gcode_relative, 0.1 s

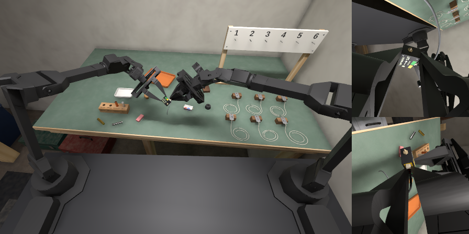R 326 28 192, 8 79 -60, 1 60 80, 5. L 342 70 174, -46 -75 -47, 58 -66 48, 24. Camera -131 2 640, 62 2 -78, 3 -100 0

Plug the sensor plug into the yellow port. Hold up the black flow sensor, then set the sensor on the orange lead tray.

T1 G91 G1 X0.0 Y0.0 Z0.0 A0.0 B0.0 C0.0 S0.9
T2 G91 G1 X0.0 Y0.0 Z0.0 A0.0 B0.0 C0.0 S19.5
